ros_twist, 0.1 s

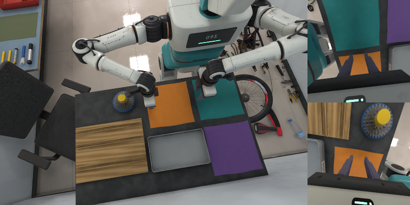R 314 -301 74, 0 2 -100, -100 0 0, 45. L 319 -46 107, -1 -1 -100, 100 -1 -1, 45. Base. Camera 604 -306 939, -32 2 -95, 15 99 -3

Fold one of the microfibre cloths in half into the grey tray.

right_twist: {linear: {x: 0.001, y: 0.003, z: -0.092}, angular: {x: 0.00, y: 0.00, z: 0.00}}
right_gripper: {position: 0.045}
left_twist: {linear: {x: -0.018, y: -0.125, z: -0.142}, angular: {x: 0.00, y: 0.00, z: 0.00}}
left_gripper: {position: 0.045}
cmd_vel: {linear: {x: 0.000, y: 0.000}, angular: {z: 0.00}}
